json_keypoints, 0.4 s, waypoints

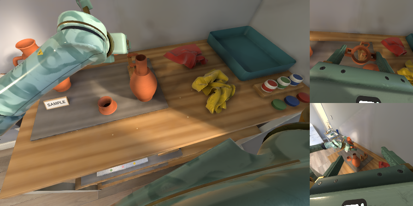R 303 -423 510, 76 59 -26, 64 -76 13, 110. L 568 -90 233, 74 -35 -58, -42 -91 0, 84. Base. Camera 158 -32 489, 49 -25 -84, -45 -89 0
{"right": {"points": [212.1, -494.0, 541.4, 261.9, -373.5, 501.1, 344.8, -472.1, 518.2]}, "left": {"points": [478.8, -48.0, 302.0, 545.7, -136.7, 233.1, 589.6, -42.8, 232.8]}, "base": [0.0, 0.0, 0.000]}

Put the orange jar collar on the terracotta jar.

{"right": {"points": [211.8, -494.6, 541.2, 261.7, -374.1, 501.0, 344.5, -472.8, 518.1]}, "left": {"points": [401.9, -130.4, 318.8, 490.5, -193.7, 249.8, 506.4, -101.1, 249.3]}, "base": [-0.1, 0.2, 0.000]}
